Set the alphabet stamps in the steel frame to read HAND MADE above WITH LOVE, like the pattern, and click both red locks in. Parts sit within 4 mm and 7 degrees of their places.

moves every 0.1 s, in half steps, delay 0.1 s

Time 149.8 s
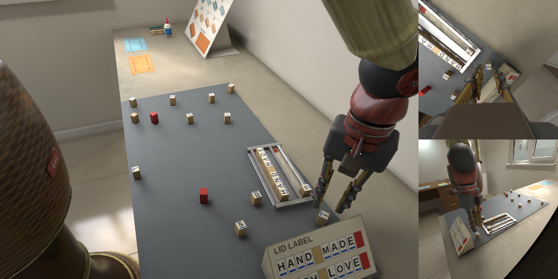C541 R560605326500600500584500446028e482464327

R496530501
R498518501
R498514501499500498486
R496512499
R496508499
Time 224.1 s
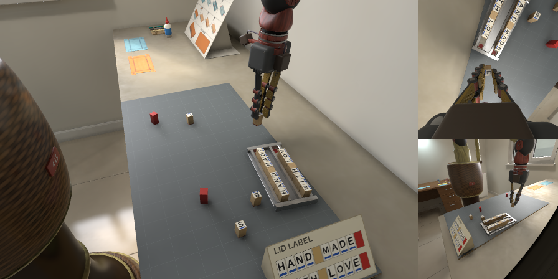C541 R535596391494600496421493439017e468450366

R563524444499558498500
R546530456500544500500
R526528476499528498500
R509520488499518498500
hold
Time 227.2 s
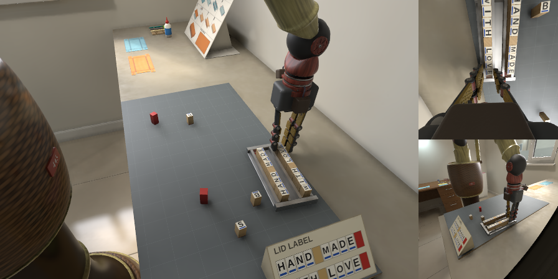C541 R548614379497600499403497478028e478468358

hold
hold
R497482497
R494466496
R480444484500504500500
R455438467500506500500
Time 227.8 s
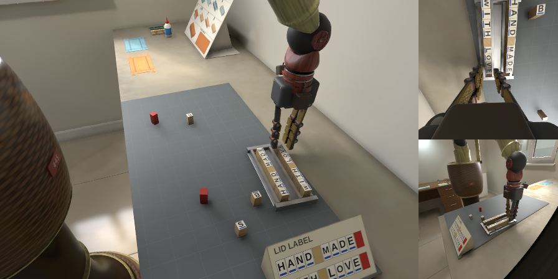C541 R546608378497600499402497479028e477463357

R428448445499510498500
R408470431501512497500
R396488422500514500500
R396496422500514500500
R397498424500516500500
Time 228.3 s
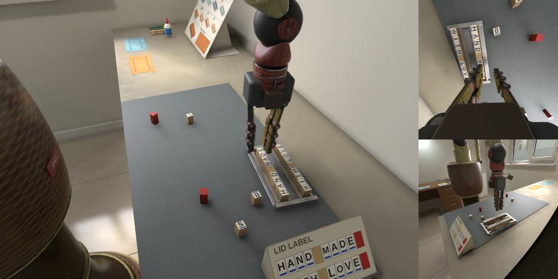C541 R527601364499600500401499487028e469447350

R397500424500516500500
R400498425500514500500
R403502428498512501500
R419508439498510501500
R437516454499508503500
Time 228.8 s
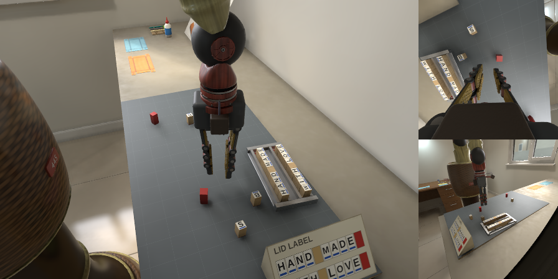C541 R502602346501600500400501500028e461437340

R463518473
R483516487500502500500
R494508496
hold
hold
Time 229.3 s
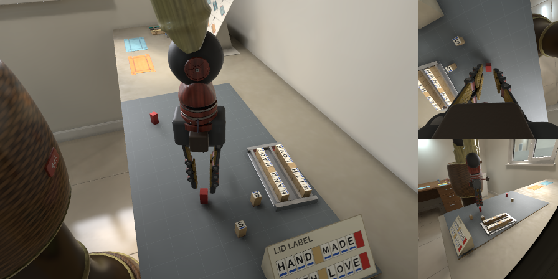C541 R496606341501600500400501503028e460438337

hold
hold
R500504500
R500512500
R498520501
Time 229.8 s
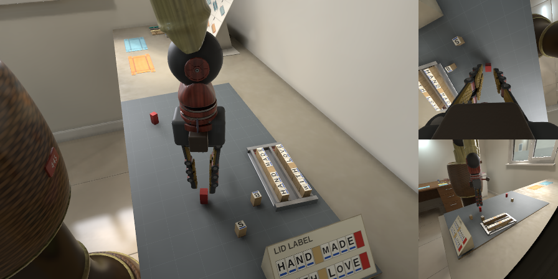C541 R496607341500600500400500503028e460438337

R498522501
R497520499500500500500
R497516499500500500481
R499510498
R499506498
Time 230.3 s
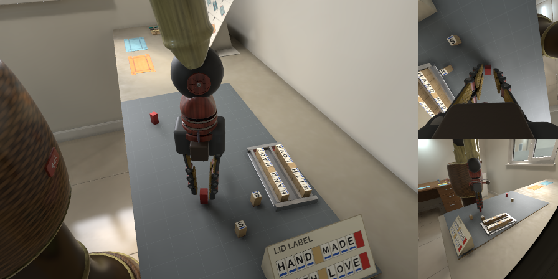C541 R496612341500600500400500503028e463443337

hold
R497500499
hold
hold
hold
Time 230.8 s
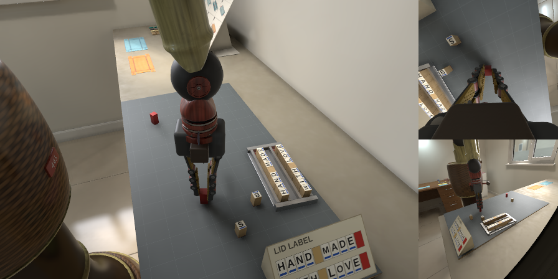C541 R496613341500600500400500503018e463444337

hold
hold
R499484498
R499466498
R500438500
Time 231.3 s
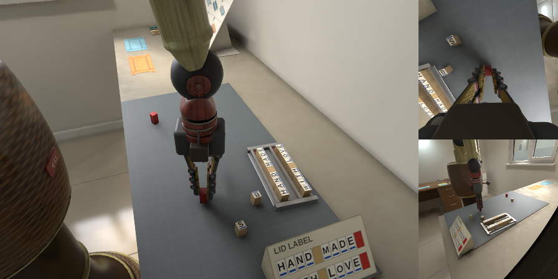C541 R496612341500600500400500503017e463443337

R505420507500498500500
R528424532501494502500
R555444559499490503500
R577470581499486504500
R584486589499484504500
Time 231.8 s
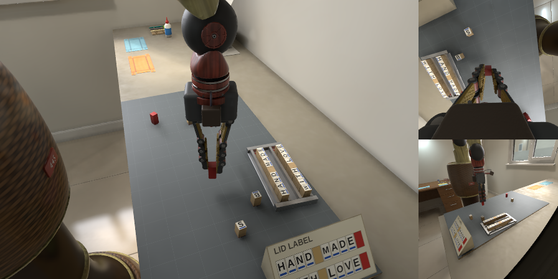C541 R503596349500600499400500498017e458432340

R584494589501482502500
R581496586502482499500
R578500583502484499500
R574506578503486501500
R561514566502488499500
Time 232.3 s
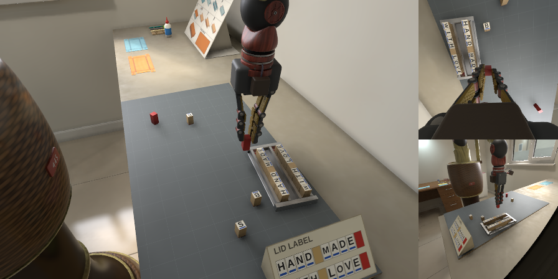C541 R524596371497600499401497483017e465441353

R546522547502492499500
R524522526502496499500
R510516509502498499500
R500506500
hold
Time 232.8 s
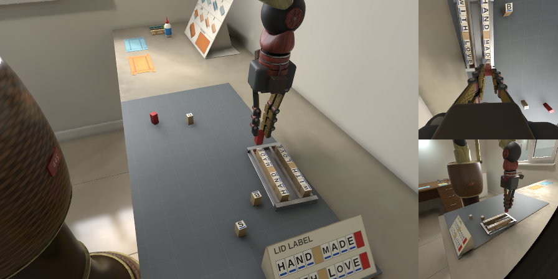C541 R533602381496600499403496478017e470451359

hold
hold
hold
R499508498
R499518496
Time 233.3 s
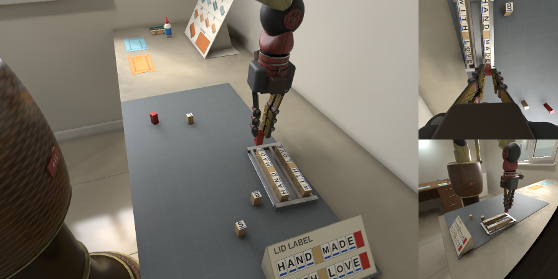C541 R533602381496600499403496478017e470452359

R498526494
R501524496
R499522496
R499518496
R499514498
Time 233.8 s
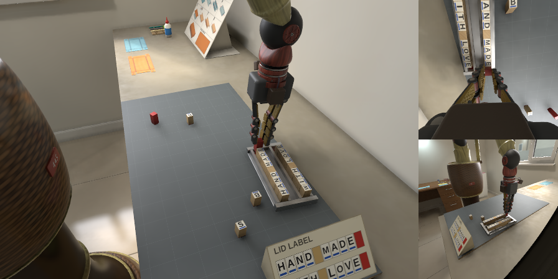C541 R533609380496600499403496478017e472456359

R497514499
R497512499
R499508498
R499504496
hold
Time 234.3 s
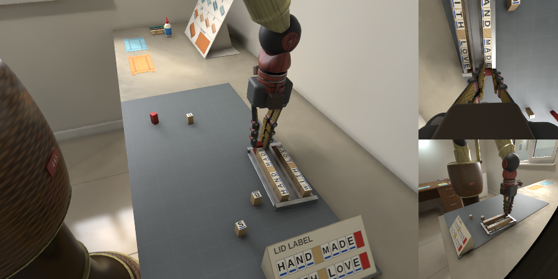C541 R533612380496600499403496478017e473459360

hold
R499508496
R499510496
R499514496
R499518496
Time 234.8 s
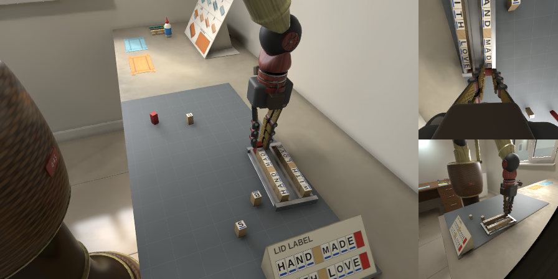C541 R533612380496600499403496478017e473460359

R499518496
R499516496
R499510496
R499502496
hold
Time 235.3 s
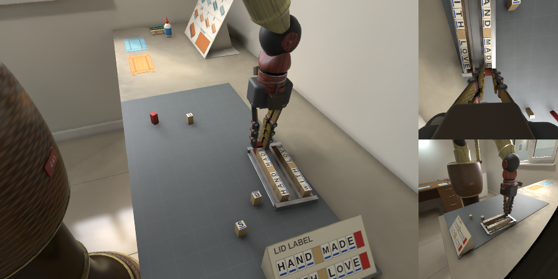C541 R533612380496600499403496478017e474461360

R499500496
hold
hold
R499496496499500498500
R499494496
hold
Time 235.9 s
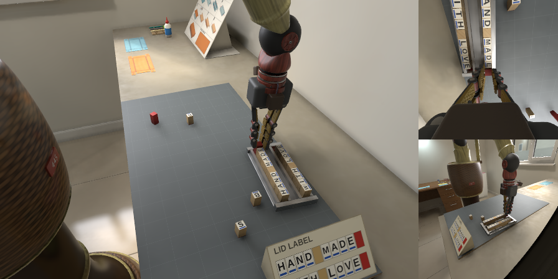C541 R533612380497600499403497478017e473459359

hold
hold
R501494496500500500511
R501496496
hold
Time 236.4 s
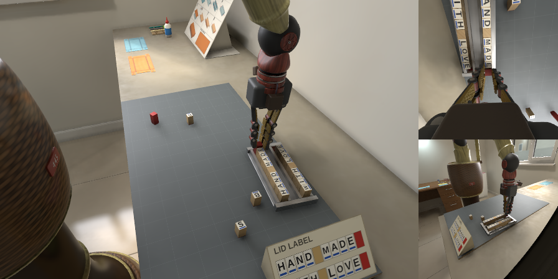C541 R533612380497600500403497478017e473459359

hold
hold
hold
hold
hold
hold
